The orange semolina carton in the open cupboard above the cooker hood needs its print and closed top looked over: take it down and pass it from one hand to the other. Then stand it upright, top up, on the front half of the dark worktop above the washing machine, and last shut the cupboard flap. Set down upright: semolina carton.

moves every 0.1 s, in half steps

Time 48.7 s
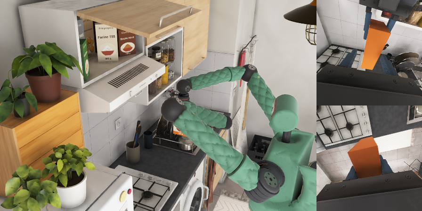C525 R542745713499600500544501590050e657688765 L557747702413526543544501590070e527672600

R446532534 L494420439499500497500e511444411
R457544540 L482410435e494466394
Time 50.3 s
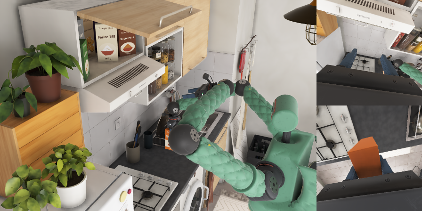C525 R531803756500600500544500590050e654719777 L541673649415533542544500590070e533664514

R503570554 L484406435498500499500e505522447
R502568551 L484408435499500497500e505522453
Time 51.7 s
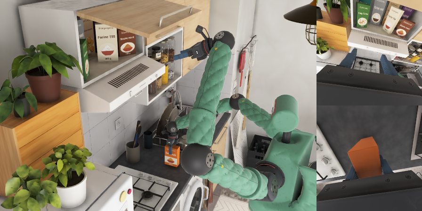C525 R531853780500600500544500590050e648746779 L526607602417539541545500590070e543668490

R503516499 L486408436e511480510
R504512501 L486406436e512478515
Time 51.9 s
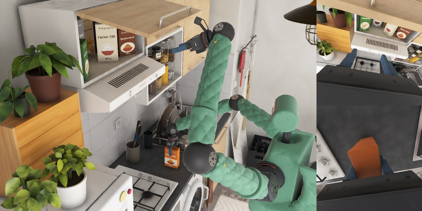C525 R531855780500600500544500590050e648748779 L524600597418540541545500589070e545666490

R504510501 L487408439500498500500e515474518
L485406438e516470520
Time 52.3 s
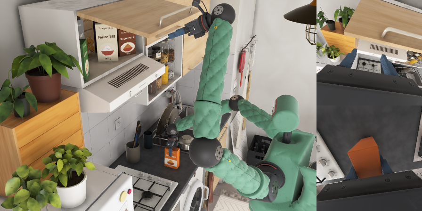C525 R531857780500600500544500590050e647748779 L520578582419541541545500590070e550660493

L486418447e519466530
L491432459500498500500e516470527
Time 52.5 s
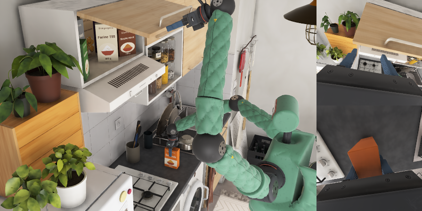C525 R531857780500600500544500590050e647748779 L518570576419542541545500589070e553656495

L496450469
L499470485500500500500
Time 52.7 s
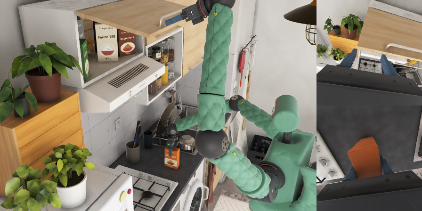C525 R531857780500600500544500590050e647748779 L517566573419542540544500590070e555654496

L502488494
hold
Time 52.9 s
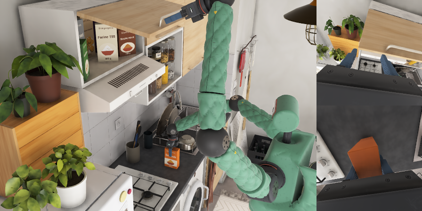C525 R531857780500600500544500590050e647748779 L517563572419543541545499589070e555653497

hold
hold
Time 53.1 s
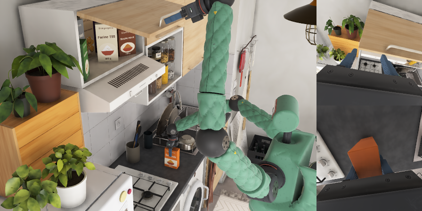C525 R531857780500600500544500590050e647748779 L516564572419543540544500590070e555653497

hold
L508496503
L509496505
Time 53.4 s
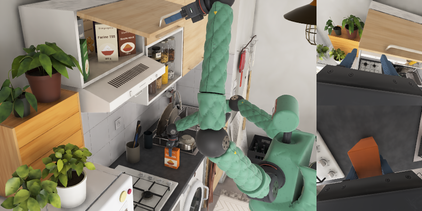C525 R531857780500600500544500590050e647748779 L517563572419542540544500590070e555653497

L511498506
L509498505
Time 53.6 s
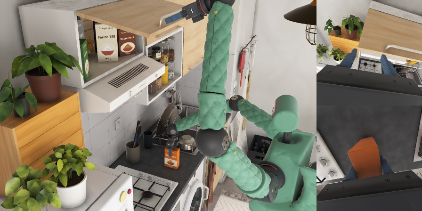C525 R531857780500600500544500590050e647748779 L517564572419542540544500590070e555653497

hold
hold
R502498501
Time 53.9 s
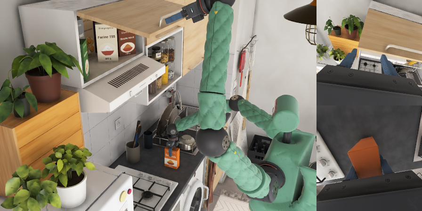C525 R531857780500600500544500590050e647748779 L517564572419542540544500590070e555653497

hold
hold
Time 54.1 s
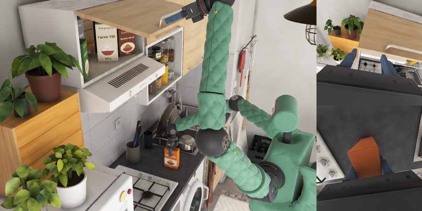C525 R531857780500600500544500590050e647748779 L517564573419543540544500590070e555653497

R504498499
R504496499
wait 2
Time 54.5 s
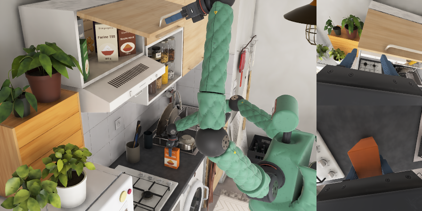C525 R531857780500600500544500590050e647748779 L517564573419542540544500590070e555653497

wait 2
R503496499500500500540
R503496499500500500540
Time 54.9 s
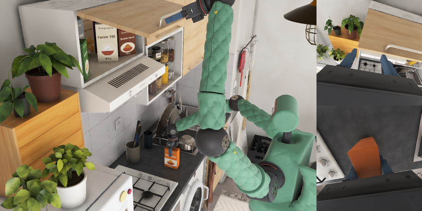C525 R531857780500600500544500590050e647748779 L517564573419542540544500590070e555653497

R502496501500500500540
R504498501500500500532
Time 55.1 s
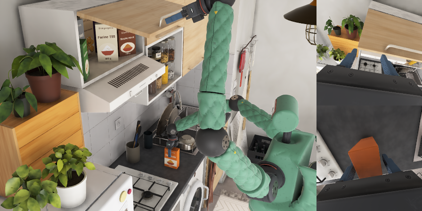C525 R531857780500600500544500590085e647748779 L517564572419542540544500590070e555653497

hold
hold
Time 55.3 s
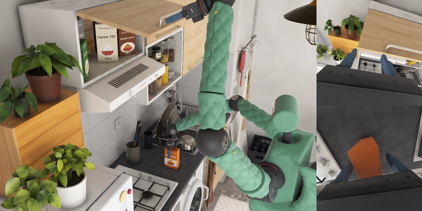C525 R531857780500600500544500590095e647748779 L517564572419542540544500590070e555653497

R504490501 L498498506
R504474499 L483498513
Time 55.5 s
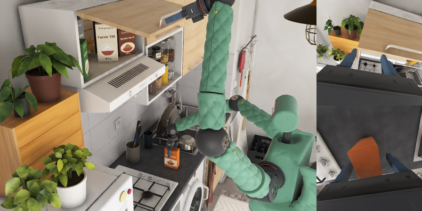C525 R531856780500600500544500590095e647748779 L517564573419542540544500590070e555653497

R504450499 L460500524
R504420499e503466499 L435504537
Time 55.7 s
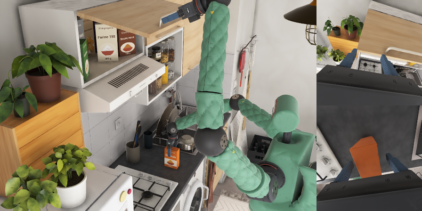C525 R531852780500600500544500590095e649746779 L512564575419543540545500590070e553653499

R510402497e506456500 L422510543e469504536
R522396491e520454503 L419516546499498502500e467508533
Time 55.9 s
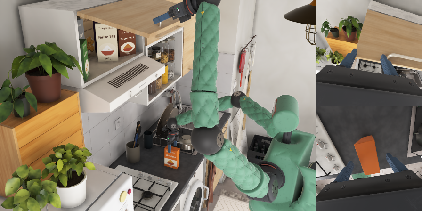C525 R532842780500600500544500590095e651740780 L503565580419543540544500590070e551654502

R540400482e533456507 L431524536e463516523
R555412474e545460511 L458540524e462528506
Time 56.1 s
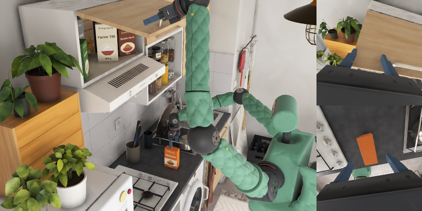C525 R535832778500600500544500590095e656734781 L495568584419543539544500590070e548655503

R560426472 L479554512e462538487
R550446477 L489566507e463546479
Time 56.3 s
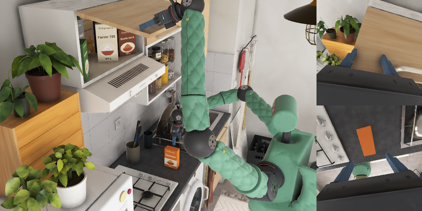C525 R541824775499600501544500590095e663730782 L492574586418542539543500590070e545659501

R530466485 L487576508e462552476
R513488494 L477590511e460558474
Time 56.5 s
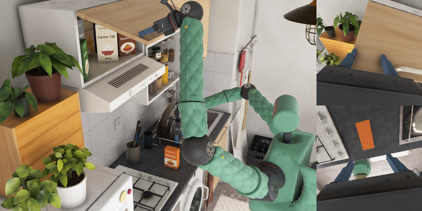C525 R545820773499600501544500590095e666728783 L491581586418541540543500590070e542664497

L467596516e460560474
L459596520e462558476
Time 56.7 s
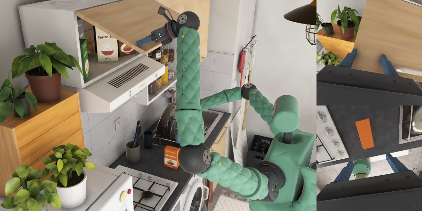C525 R545820774500600500544500590095e666728783 L488591588418541540544500590070e538671493

L454592522e463554483
L452586524e468550489
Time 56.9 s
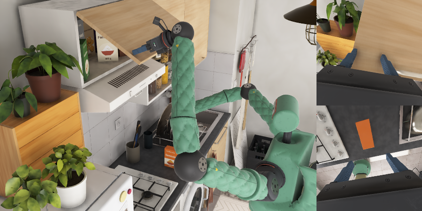C525 R544820774500600500544500590095e666728783 L483601590418542540544500590070e535676491

L447584526e468548495
R504496499 L443580529e468542500
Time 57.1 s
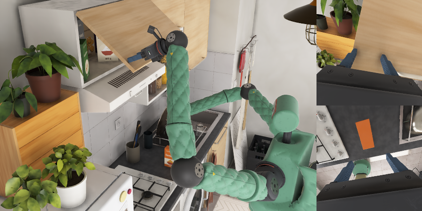C525 R544820774500600500544500590095e666728783 L477610593418542540544500590070e533682489

L438574532e470536507
L433568534e470530513
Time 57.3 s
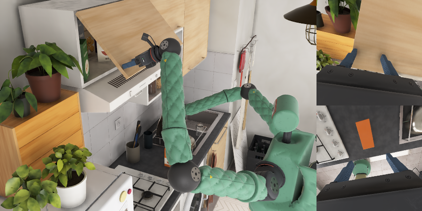C525 R544820773500600500544500590095e666728783 L471617596418541540544500590070e530685488

L426566536e470526519
L421560539e470520526
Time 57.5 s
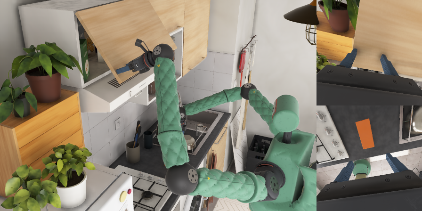C525 R545820773500600500544500590095e666728783 L463624600418541540544500590070e528688489

L416554541e472512533
L413548544
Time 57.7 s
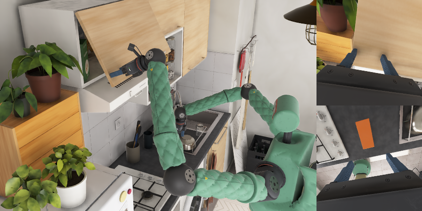C525 R545820773500600500544500590095e666728783 L455629603418542540544500590070e526690491

L409542545
L403536547
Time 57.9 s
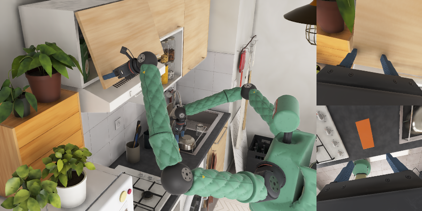C525 R545820773500600500544500590095e666728783 L446633608418541540544500590070e523691494

L409528545e472492558
L416520541e476488557
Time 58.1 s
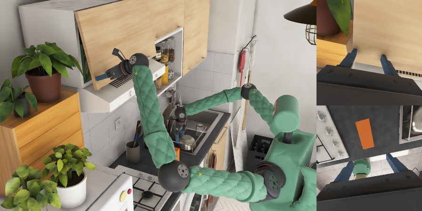C525 R545820774500600500544500590095e666728783 L437636612418541540544500590070e521691498

L431514534e479488554
L445510526
